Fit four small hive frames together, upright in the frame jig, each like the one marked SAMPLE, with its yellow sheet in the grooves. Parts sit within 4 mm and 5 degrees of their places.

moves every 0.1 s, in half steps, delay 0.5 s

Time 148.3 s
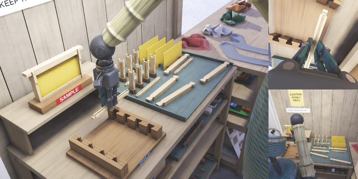C533 R462652457501600501419500558017e554519455

R501516502e495508513
R502506499
hold
hold
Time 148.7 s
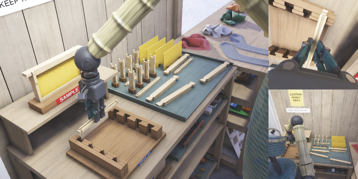C533 R454658447501600501419500558017e547526457

hold
R498508505500502500500
R498516510
R496518511500502500500
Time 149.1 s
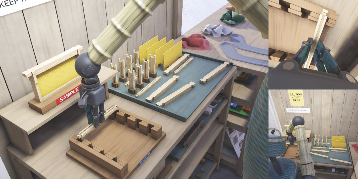C533 R454661447500600501419500558017e546527458

R498514510
R498512505
R501514502
R500518500
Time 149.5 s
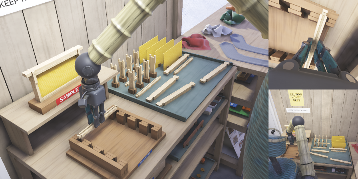C533 R454662448500600501419500559017e546528459

R500522500
R500534500
R500544500e481524506
R500540500
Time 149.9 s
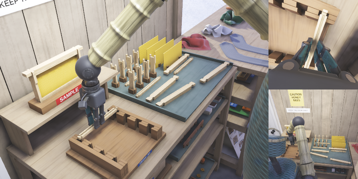C533 R453666450500600501419500559017e544530459

R500530500
R502520499
R501516497
R500510500
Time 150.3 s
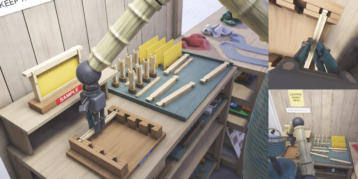C533 R453672450500600501419500559017e541534459

hold
hold
R500502500498500501518
hold
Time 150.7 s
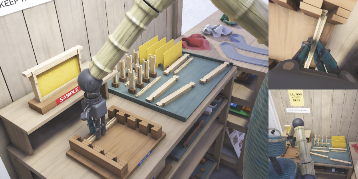C533 R453678450500600501419499559017e539537459

hold
hold
R502490499
R500478500
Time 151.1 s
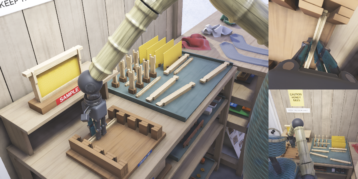C533 R453679450501600501419500559019e538537459

R507462512500494500500
R523448532500482500500
R539440553500470500500e554460559
R551444571500462500500e563462579
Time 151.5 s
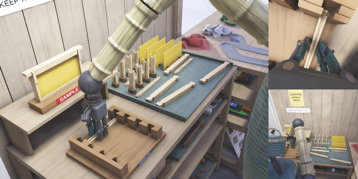C533 R453679450500600501419500559036e539537459

R558452582500456500500e568468590
R559458583500454500500e571474591
R561462584502452499500e573482590
R560464587501452497500
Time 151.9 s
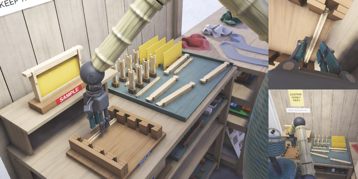C533 R457668456500600501413499549036e546530466

R558464588499452498500
R557464589500452500500e582498586
R553466590502452499500e583504584
R550466594502452499500e582512582
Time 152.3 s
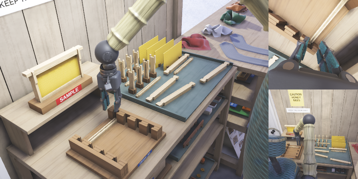C533 R470659474499600501401499516036e562523486

R543464597502452499500e580518578
R538464601502452499500e576522574
R529464601502452499500e567528567
R521466602502452499500e559534564
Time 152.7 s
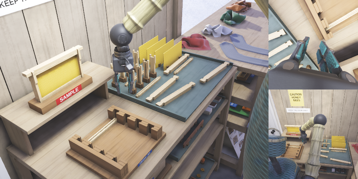C533 R483651494499600500402499480036e580523505

R515472603502454499500
R509478605502454499500
R506496587502462499500
R504522557502474499500
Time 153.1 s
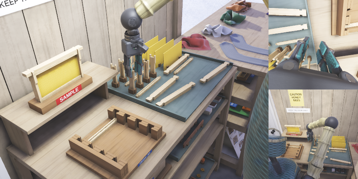C533 R491643515499600500416499446036e597528521

R502534530500486500500e502530523
R500532509e498520514
R500522500e495508504
R499510498e496502500
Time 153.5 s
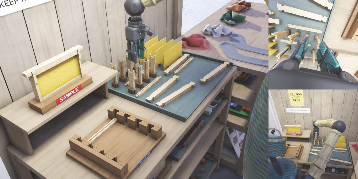C533 R494639537500600499438499422036e605536532

R499504498
hold
hold
hold
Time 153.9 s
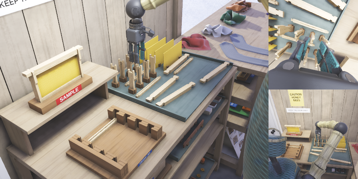C533 R494646541500600499443499418036e605540536

hold
hold
R503510501
R504524505500502500500
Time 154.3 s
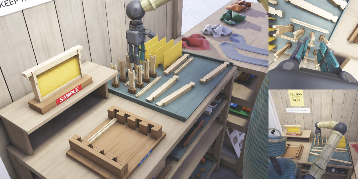C533 R494646541500600499443499418036e605540536

R504540505500504500500
R503548503e491518510
R503544501e491518510
R502530499e493512505
R499516498e496506502
R499504498e498502501
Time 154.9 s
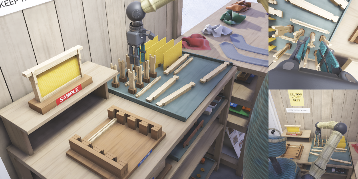C533 R495650542500600499442499419036e604542536

Re500498500
R500498500500502500464
hold
hold
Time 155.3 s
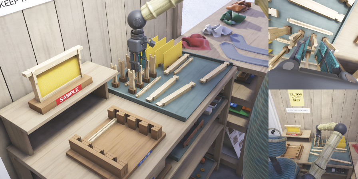C533 R495658542500600499442499419036e602545538

hold
hold
hold
hold
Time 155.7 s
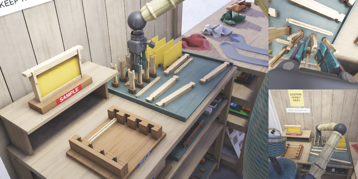C533 R495658542500600499441499419029e602545538

hold
R502488499
R502472499
R499450498e515484494
R498432496e520478491
R498412495e521470484
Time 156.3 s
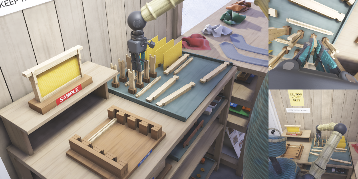C533 R495658542500600499441499419010e602545538

R496400486e522464480
R491398475502498499500e515462474
R486404463e504460470
R477424442e489464465
